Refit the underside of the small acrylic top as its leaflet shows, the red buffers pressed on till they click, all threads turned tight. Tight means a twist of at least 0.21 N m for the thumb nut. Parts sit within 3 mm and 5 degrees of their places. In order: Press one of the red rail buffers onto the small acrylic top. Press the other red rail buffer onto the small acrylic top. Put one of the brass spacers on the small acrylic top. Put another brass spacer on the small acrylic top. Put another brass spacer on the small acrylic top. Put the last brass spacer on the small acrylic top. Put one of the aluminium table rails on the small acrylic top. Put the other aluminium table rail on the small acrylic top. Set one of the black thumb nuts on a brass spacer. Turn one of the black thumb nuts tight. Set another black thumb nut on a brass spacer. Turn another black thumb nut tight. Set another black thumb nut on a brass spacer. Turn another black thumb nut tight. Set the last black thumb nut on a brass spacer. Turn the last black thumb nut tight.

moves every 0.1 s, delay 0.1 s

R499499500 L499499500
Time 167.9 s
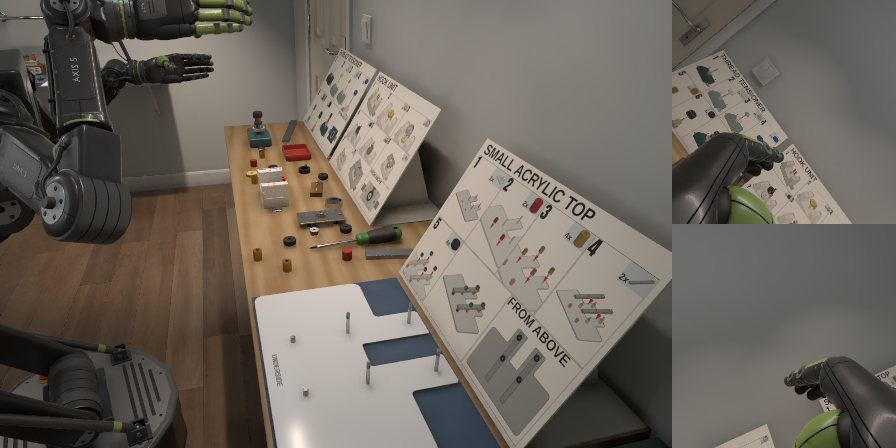C528 R451520473556535575581459458096t515488623i521606624m504606625r487607622l472604602e418570397 L404558588582493442443505418096t515512623i521394624m504394625r487393622l472396602e294614600

R499496500 L499497500
R499489500e500491500 L500490500e500491500
R500482501e500482500 L500481501e500482500
R500476501e501477501 L500475501e501477501
R499474500e502475502 L499474500e502477502
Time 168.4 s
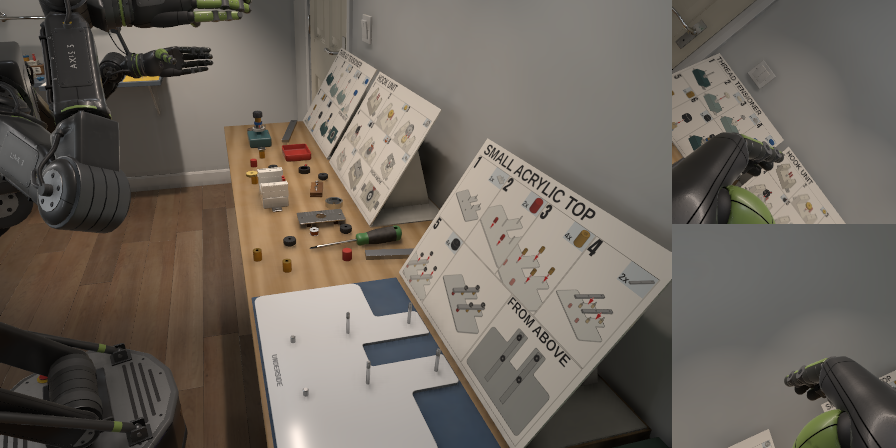C528 R451515473556535575581459458096t515488623i521606624m504606625r487607622l472604602e418565397 L404552589582493442443505418096t515512623i521394624m504394625r487393622l472396602e294610601

R499475500e501477501 L499476500e501478501
R499479500e499480499 L499480500e499479499
R499486500e497485497 L499486500e496483497
Le497492497
hold
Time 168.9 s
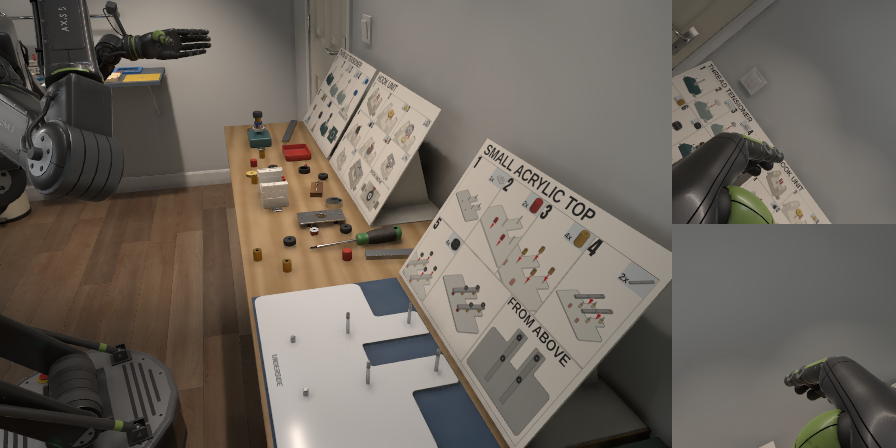C528 R451504473556535575581459458096t515488623i521606624m504606625r487607622l472604602e418554397 L404542589582493442443505418096t515512623i521394624m504394625r487393622l472396602e294598601

hold
hold
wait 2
Rr500497501
Ri501500500m501500500r500476499l501488505
Ri502500500m502500500r501442481l505457504
